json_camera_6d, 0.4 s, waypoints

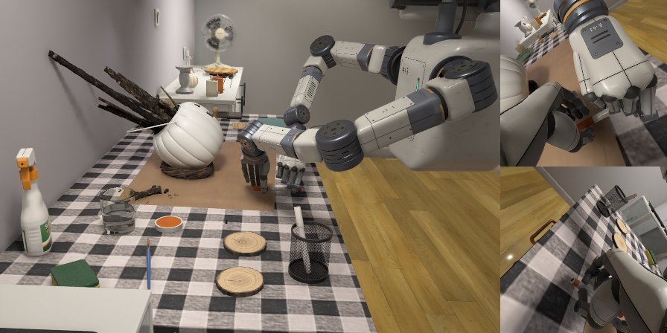R 117 71 1262, -17 94 30, -1 30 -95, 1, tips 17 35 106, 19 57 108, 6 45 63, -10 43 56, -22 42 51. L 37 55 1256, 9 90 42, 2 42 -91, 23, tips 16 -30 124, 21 -67 125, 4 -68 125, -12 -68 121, -27 -70 109. Camera 507, 3 -94 -33
{"right": {"position": [0.117, 0.071, 1.262], "rotation": [0.986, 0.163, 0.042, -0.009, 0.304, -0.953], "gripper": 0.001, "thumb": [0.017, 0.035, 0.106], "index": [0.019, 0.057, 0.108], "middle": [0.006, 0.045, 0.063], "ring": [-0.010, 0.043, 0.056], "little": [-0.022, 0.042, 0.051]}, "left": {"position": [0.037, 0.055, 1.256], "rotation": [0.996, -0.090, -0.015, 0.024, 0.422, -0.906], "gripper": 0.023, "thumb": [0.016, -0.030, 0.124], "index": [0.021, -0.067, 0.125], "middle": [0.004, -0.068, 0.125], "ring": [-0.012, -0.068, 0.121], "little": [-0.027, -0.070, 0.109]}}

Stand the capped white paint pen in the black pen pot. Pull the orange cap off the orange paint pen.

{"right": {"position": [0.117, 0.071, 1.262], "rotation": [0.986, 0.163, 0.043, -0.009, 0.304, -0.953], "gripper": 0.001, "thumb": [0.019, 0.047, 0.100], "index": [0.020, 0.046, 0.101], "middle": [0.006, 0.045, 0.063], "ring": [-0.010, 0.043, 0.056], "little": [-0.021, 0.040, 0.052]}, "left": {"position": [0.038, 0.058, 1.257], "rotation": [0.996, -0.090, -0.016, 0.023, 0.421, -0.907], "gripper": 0.026, "thumb": [0.015, -0.026, 0.125], "index": [0.021, -0.067, 0.126], "middle": [0.004, -0.067, 0.126], "ring": [-0.012, -0.068, 0.121], "little": [-0.027, -0.070, 0.109]}}
